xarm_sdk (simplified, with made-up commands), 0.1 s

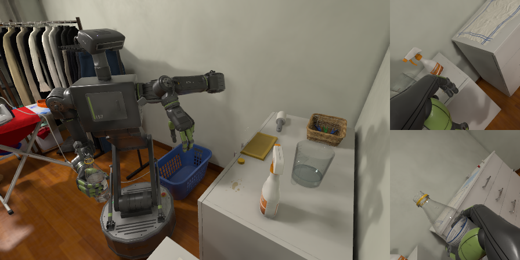R 431 15 43, 42 91 0, 90 -42 7, 25, tips 16 26 123, 20 71 124, 4 63 124, -12 64 121, -28 70 109. L 403 315 150, -1 0 -100, -87 -50 1, 60, tips 15 -9 124, 24 -85 126, 7 -85 125, -10 -40 66, -21 -39 59. Camera 1033 276 562, -86 13 -49, 17 99 -3
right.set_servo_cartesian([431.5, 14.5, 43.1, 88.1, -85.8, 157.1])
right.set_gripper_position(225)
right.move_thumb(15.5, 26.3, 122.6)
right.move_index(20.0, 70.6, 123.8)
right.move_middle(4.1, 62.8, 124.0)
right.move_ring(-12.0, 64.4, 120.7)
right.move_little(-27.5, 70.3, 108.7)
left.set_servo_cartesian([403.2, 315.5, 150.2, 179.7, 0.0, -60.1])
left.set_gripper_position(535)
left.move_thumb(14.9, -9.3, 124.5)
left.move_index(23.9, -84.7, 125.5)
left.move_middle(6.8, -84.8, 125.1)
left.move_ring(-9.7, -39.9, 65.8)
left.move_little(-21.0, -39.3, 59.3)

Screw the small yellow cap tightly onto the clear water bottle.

right.set_servo_cartesian([431.3, 14.5, 43.3, 87.1, -85.9, 158.0])
right.set_gripper_position(96)
right.move_thumb(16.2, 58.2, 110.6)
right.move_index(20.1, 54.7, 120.2)
right.move_middle(4.8, 53.6, 119.7)
right.move_ring(-11.8, 59.3, 118.8)
right.move_little(-26.7, 66.5, 108.4)
left.set_servo_cartesian([399.4, 367.2, 142.2, 179.7, 0.5, -57.1])
left.set_gripper_position(534)
left.move_thumb(14.7, -8.7, 124.5)
left.move_index(24.0, -84.6, 125.6)
left.move_middle(6.8, -84.7, 125.1)
left.move_ring(-9.8, -39.8, 65.7)
left.move_little(-21.5, -39.4, 58.7)
